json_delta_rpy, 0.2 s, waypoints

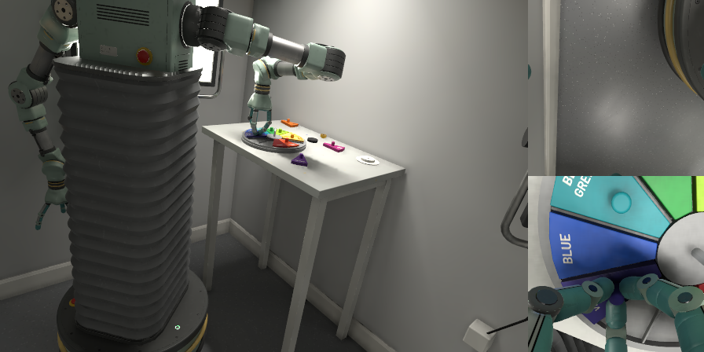R 335 -324 899, 0 0 -100, -63 -78 -1, 7, tips 0 -11 146, 10 6 145, -10 6 145. L 106 388 456, 0 0 -100, 0 -100 0, 142, tips 0 82 147, 71 -41 147, -71 -41 147. Base. Camera -1027 -555 1288, 92 12 -38, 18 -97 13

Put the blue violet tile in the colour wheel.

{"right": {"position": {"x": 0.0, "y": -0.4, "z": 1.3}, "rotation": {"roll": 0.0, "pitch": 0.0, "yaw": -0.1}, "grip": 0.00, "thumb": {"thumb_x": 0.0, "thumb_y": -1.1, "thumb_z": 0.0}, "index": {"index_x": 0.0, "index_y": 0.5, "index_z": 0.0}, "middle": {"middle_x": 0.0, "middle_y": 0.5, "middle_z": 0.0}}, "left": {"position": {"x": -0.1, "y": -0.1, "z": 0.1}}}
